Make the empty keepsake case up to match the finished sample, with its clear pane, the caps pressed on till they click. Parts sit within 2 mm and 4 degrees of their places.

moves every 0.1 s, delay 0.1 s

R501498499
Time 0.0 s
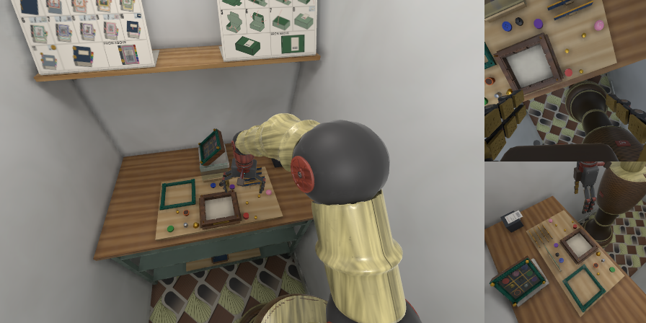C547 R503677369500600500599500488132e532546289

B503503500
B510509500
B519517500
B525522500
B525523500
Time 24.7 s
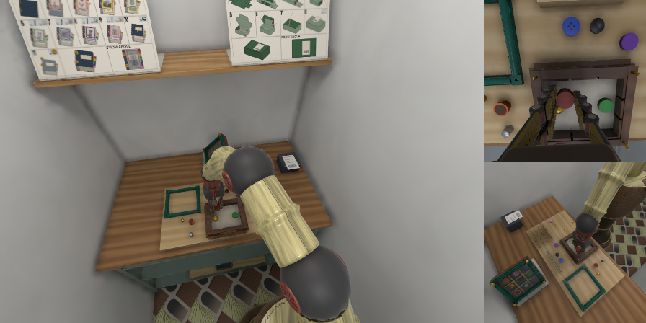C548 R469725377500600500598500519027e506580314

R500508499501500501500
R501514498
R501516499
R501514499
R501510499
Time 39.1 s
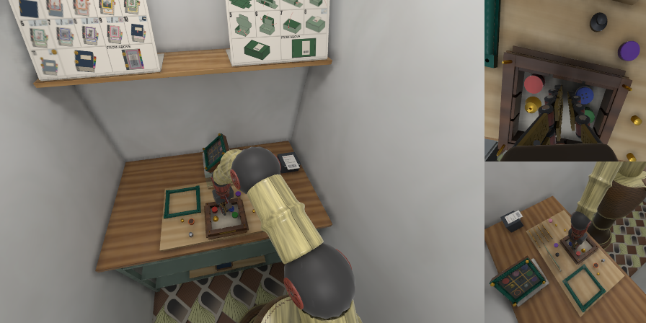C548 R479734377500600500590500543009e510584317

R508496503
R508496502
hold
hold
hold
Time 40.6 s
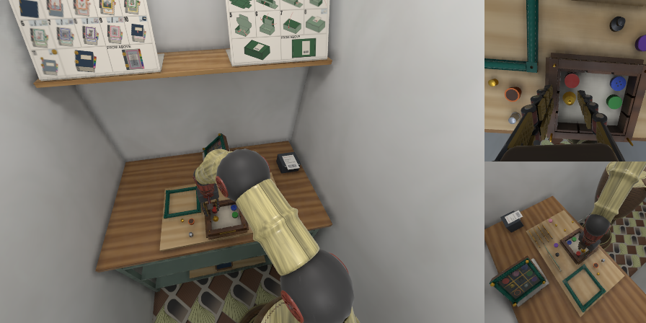C547 R460723371501600501596499528046e501579309

R451500480500511501500
R455501482500511501500
R469506487500507501500
R485510493500503501500
R498509497
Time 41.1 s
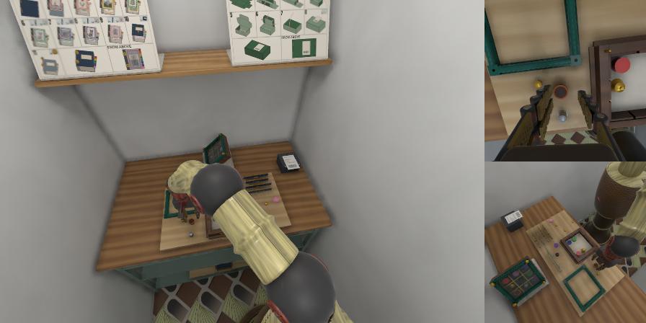C547 R438724363501600501599499511046e489584305

hold
R501498499
hold
hold
hold
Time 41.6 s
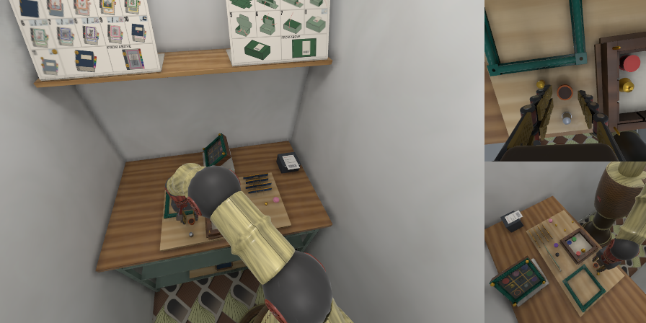C547 R436727362500600500599500510046e488585305

R501506500
R501512500
R502516499
R501511499
R501506498
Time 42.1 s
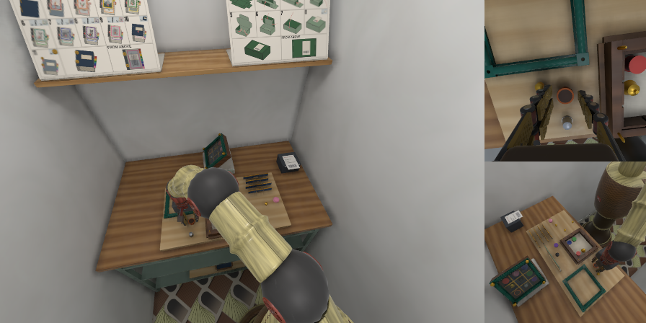C547 R436731362500600500599500510046e487589306

R501500498500500501500
Re495504505
R501497499500500500479
hold
hold
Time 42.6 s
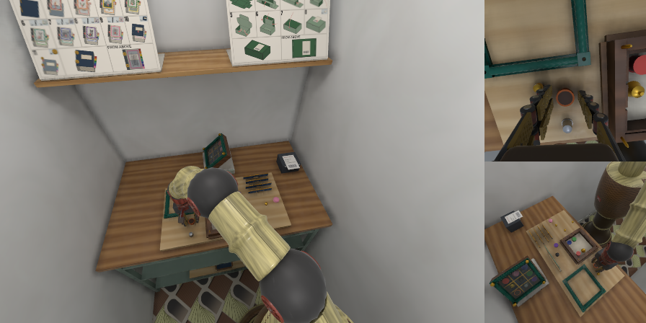C547 R436733362500600500599500510046e487589307

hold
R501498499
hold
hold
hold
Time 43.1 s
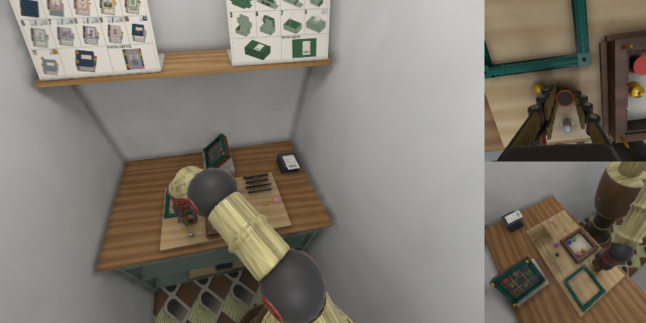C547 R436733362500600500599500510030e487590307

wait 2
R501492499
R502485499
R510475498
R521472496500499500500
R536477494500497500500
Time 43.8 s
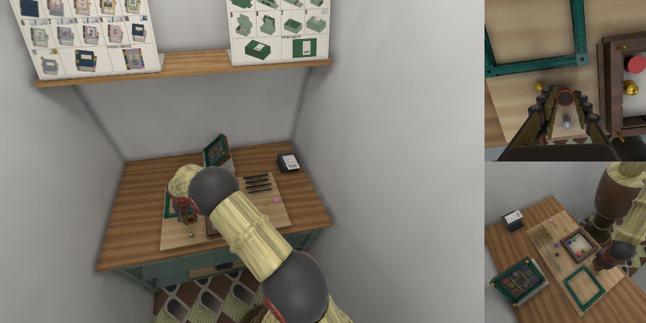C548 R439727362500600500599500511030e491583305

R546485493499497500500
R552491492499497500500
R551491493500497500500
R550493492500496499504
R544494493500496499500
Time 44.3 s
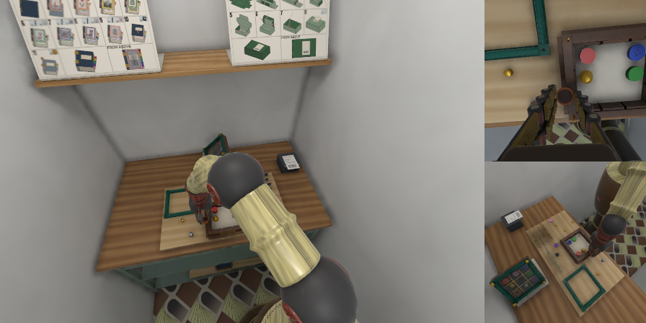C547 R459722359499600500599501515031e501573304

R531501494
R516507497
R505507498
hold
hold
